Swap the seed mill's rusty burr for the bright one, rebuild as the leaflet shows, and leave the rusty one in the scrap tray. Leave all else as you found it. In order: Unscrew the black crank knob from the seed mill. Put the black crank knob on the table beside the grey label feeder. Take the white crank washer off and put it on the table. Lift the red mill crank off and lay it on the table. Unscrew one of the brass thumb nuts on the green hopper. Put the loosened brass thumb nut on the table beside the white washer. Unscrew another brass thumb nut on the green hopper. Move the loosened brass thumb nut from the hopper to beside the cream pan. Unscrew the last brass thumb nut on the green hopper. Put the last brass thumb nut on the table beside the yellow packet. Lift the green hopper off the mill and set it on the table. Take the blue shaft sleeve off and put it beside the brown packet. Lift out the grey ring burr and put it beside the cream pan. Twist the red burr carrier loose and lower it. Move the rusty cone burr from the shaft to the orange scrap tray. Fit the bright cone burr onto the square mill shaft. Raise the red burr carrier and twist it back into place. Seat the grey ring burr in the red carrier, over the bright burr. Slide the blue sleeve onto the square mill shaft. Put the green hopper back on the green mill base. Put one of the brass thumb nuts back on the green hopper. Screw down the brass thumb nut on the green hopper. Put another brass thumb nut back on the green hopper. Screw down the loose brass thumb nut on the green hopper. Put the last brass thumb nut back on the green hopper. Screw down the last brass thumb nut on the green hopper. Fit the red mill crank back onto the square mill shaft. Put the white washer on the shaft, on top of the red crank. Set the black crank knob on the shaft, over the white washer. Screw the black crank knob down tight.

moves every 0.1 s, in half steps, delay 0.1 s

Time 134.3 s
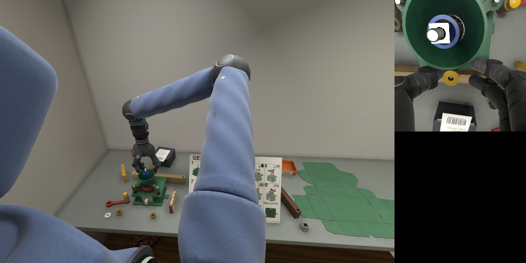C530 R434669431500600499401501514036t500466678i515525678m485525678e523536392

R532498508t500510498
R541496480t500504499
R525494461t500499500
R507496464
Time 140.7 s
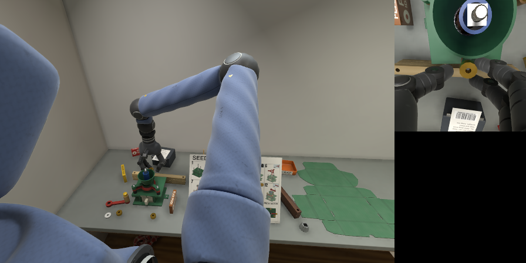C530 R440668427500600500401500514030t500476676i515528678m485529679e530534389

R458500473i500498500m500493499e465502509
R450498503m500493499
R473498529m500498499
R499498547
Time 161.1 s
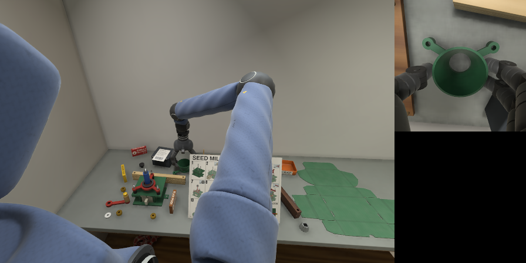C530 R478686461499600499400499502075t500448676i515546678m485546678e544548390

Rt500496500
Rt500499500
hold
hold
R498496498
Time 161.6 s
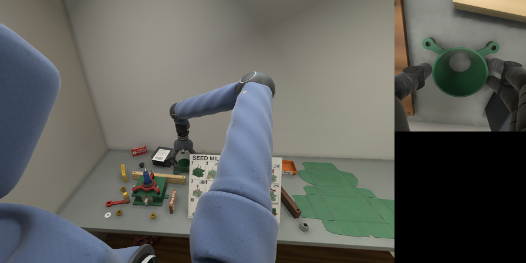C530 R478685461499600499400499501086t500445676i515553678m485553678e544548390

R498492498
R498488498
R498484498
R498476498
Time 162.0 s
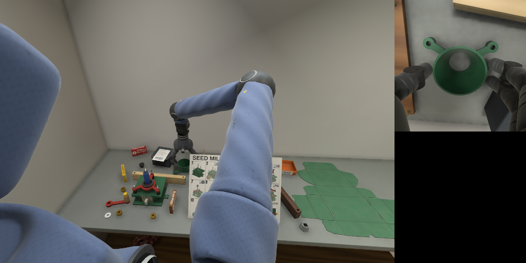C530 R478684461499600499400499501086t500445676i515553678m485553678e544547389

R500468498e495482497
R500472498
hold
hold
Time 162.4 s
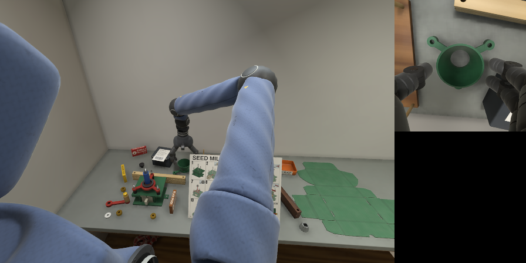C530 R478679461499600499400499502086t500445676i515553678m485553678e544543388

hold
hold
R490490492t500509501i500492500m500492500
R485482483t500513501i500488500m500488500
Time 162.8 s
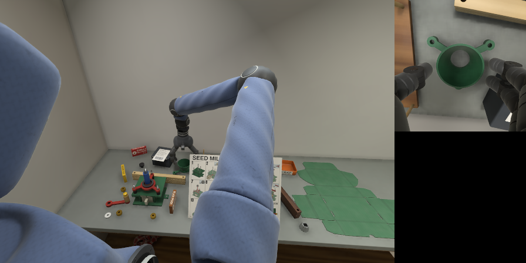C530 R477679460499600499400499502083t500446676i515552678m485552678e544543388

R474472472t500512500m500488500
R466462462t500512500i500488500m500488500
R456450449500502500500t500512500i500488500m500488500
R448444441t500504499i500497499m500497499e492468491
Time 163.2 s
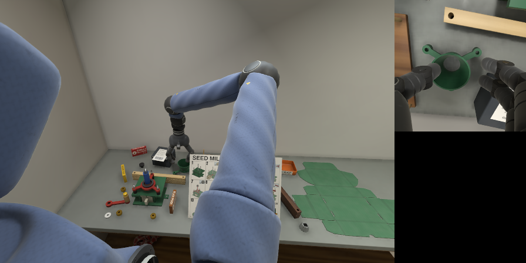C530 R471671452499600499400499502053t500462677i515538678m485538678e545538386

R443440437t500517495i500486497m500486497e486462490
R443438437498502498500t500502499i500498499m500498499e486462490
R443438437t500516496i500487497m500487497e486466490
R443438435498502500500t500496502i500501501m500501501e486466490
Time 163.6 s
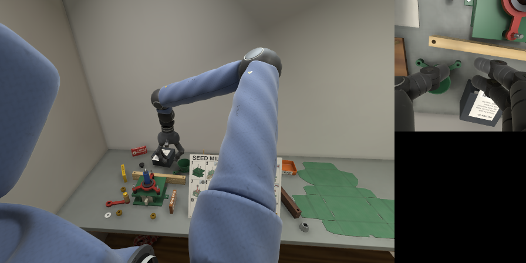C530 R459658439500600499400500503035t500472675i515530677m485529677e542528383

R443438433t500508498i500493499m500493499e484466489
R443440435500502500500t500492503i500504502m500504502e480468492
R443446435e478472492
R443454435498502500500e475478497
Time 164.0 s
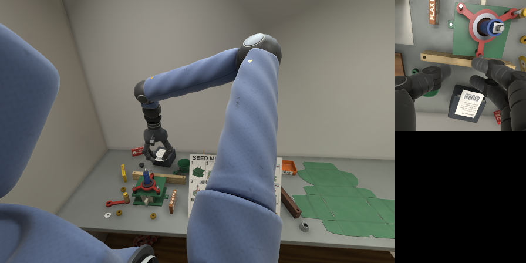C530 R447645424500600500400500505035t500471676i515528677m485528677e539520380

R448480443e476492502
R454506452498502500500
R467524464
R479526477498502500500
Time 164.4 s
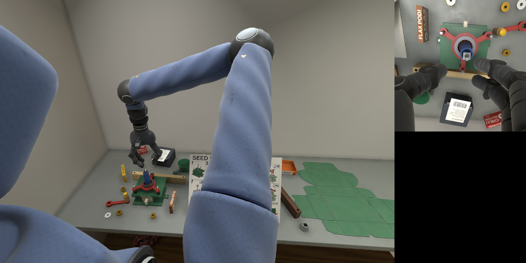C530 R437645414501600499400501506039t500468677i515530678m485530678e533520382

R487522486
R490514490
R493506493
hold
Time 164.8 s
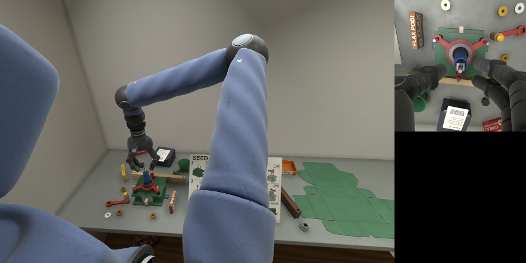C530 R436649412500600499400500507039t500468677i515530678m485530678e532522384

R498498498
hold
R498500498
R498510498
R498524498
R498534500
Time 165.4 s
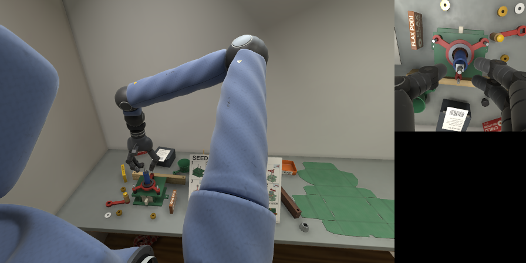C530 R436651412500600499400500507039t500468677i515530678m485530678e532524385

R498538500e494520511
R498532498e494518509
R497520496
R498508498502500500500
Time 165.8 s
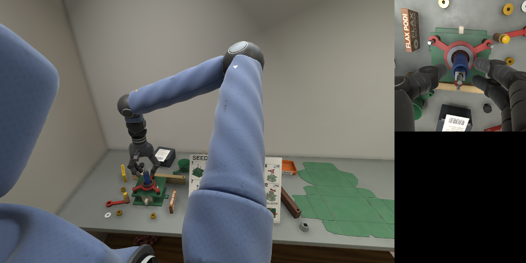C530 R435659412500600498400500507039t500468677i515530678m485530678e531528387

hold
hold
Rt500505500i500496500m500496500
Ri500495500
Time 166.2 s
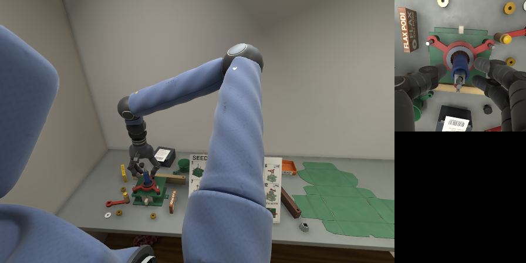C530 R436659412500600499400501507038t500469677i515530678m485530678e531528387

Rt500505500m500495500
Rt500505500i500495500m500495500
Rt500505500i500495500m500496500
Rt500505500m500495500
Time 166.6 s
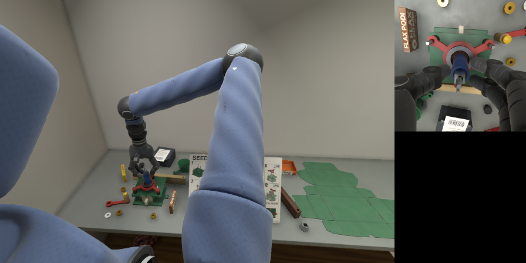C530 R436659412500600499400500507026t500475677i515524678m485524678e531528387

Rt500502500i500495500m500495500
Rt500500499i500495500
Rm500495500
Ri500495500m500495500
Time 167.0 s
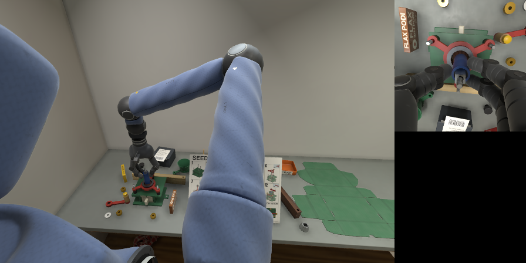C530 R436659412500600499400500507020t500476677i515519678m485519678e531528387

Ri500501500
Rt500499500i500501500m500495500
Rt500503499i500498499m500499499
Rt500507498i500494498m500496498
